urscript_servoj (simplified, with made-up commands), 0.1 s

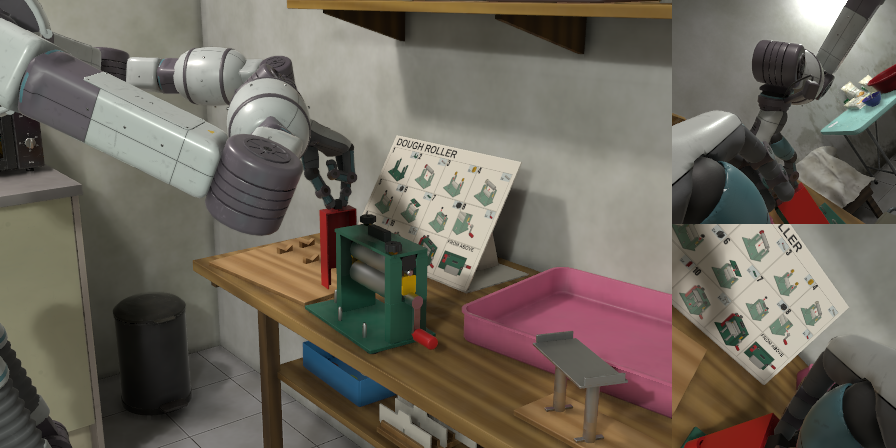R joints 71 37 -70 118 25 -100 54, 649 -104 1027, 7 -34 -94, 99 11 3, 1, tips 23 43 153, 24 72 155, 9 56 79. L joints 75 54 -68 93 140 -64 -79, 632 136 1091, -6 -52 -85, 11 84 -52, 40, tips 22 -28 153, 30 -88 155, 6 -88 154. Torso joints 548. Camera 60 -1564 1433, 36 89 -28, 93 -38 -1
right: servoj([1.2355, 0.6449, -1.2202, 2.0628, 0.4282, -1.7405, 0.9362])
right: rq_move(253)
right: set_thumb([0.023, 0.043, 0.153])
right: set_index([0.024, 0.072, 0.155])
right: set_middle([0.009, 0.056, 0.079])
left: servoj([1.3008, 0.9390, -1.1950, 1.6191, 2.4494, -1.1087, -1.3835])
left: rq_move(169)
left: set_thumb([0.022, -0.028, 0.153])
left: set_index([0.030, -0.088, 0.155])
left: set_middle([0.006, -0.088, 0.154])
set_torso([0.548])

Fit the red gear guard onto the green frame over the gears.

right: servoj([1.2405, 0.6618, -1.2215, 2.0542, 0.4275, -1.7156, 0.9293])
right: rq_move(255)
right: set_thumb([0.027, 0.076, 0.139])
right: set_index([0.030, 0.040, 0.140])
left: servoj([1.3007, 0.9401, -1.1943, 1.6195, 2.4502, -1.1094, -1.3841])
left: set_index([0.030, -0.087, 0.155])
